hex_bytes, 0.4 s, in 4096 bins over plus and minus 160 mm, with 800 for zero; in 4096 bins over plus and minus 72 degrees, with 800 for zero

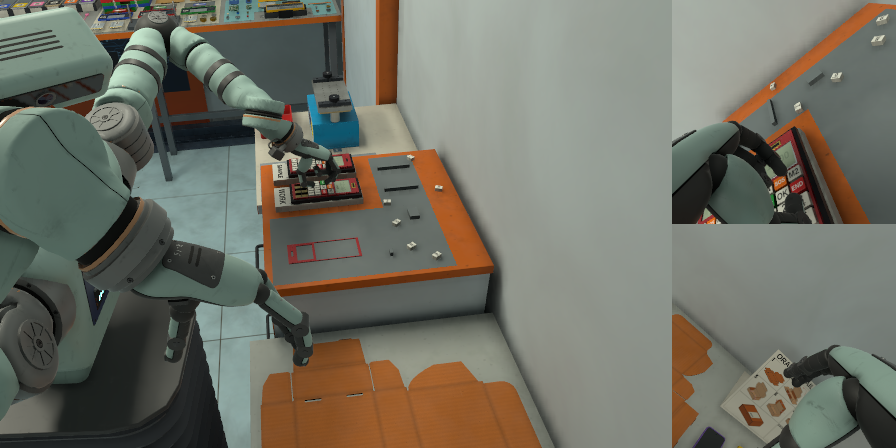R -93 358 318, 0 100 0, 100 0 3, 81, tips 13 -10 103, 18 89 104, 3 90 105. L -62 699 1067, 3 100 -8, -95 0 -33, 11, tips 14 -22 91, 15 -55 92, 6 -37 60. Base. Camera 1666, -2 60 80, 100 4 0

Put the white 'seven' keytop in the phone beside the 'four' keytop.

80180780280080080000080080080080080080080080080094F50A7E18467E545ADB5800800800800800800800800800800800800
